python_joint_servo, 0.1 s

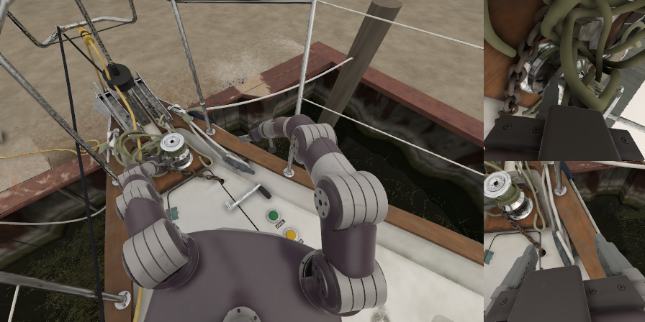R joints -14 45 46 44 75 25 -101, 631 48 363, 44 53 -72, 77 -64 0, 94. L joints 44 109 1 35 -79 -35 147, 582 509 144, 80 -3 -60, 60 19 78, 20. Torso joints 195. Camera 13 12 1059, 55 6 -83, 12 -99 0
right.servo_j([-0.241, 0.786, 0.804, 0.768, 1.307, 0.444, -1.764])
right.gripper.move(0.094)
left.servo_j([0.760, 1.896, 0.013, 0.616, -1.381, -0.619, 2.574])
left.gripper.move(0.020)
torso.move(0.195)

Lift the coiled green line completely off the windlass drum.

right.servo_j([-0.240, 0.787, 0.802, 0.770, 1.304, 0.444, -1.762])
left.servo_j([0.747, 1.910, 0.020, 0.607, -1.390, -0.665, 2.536])
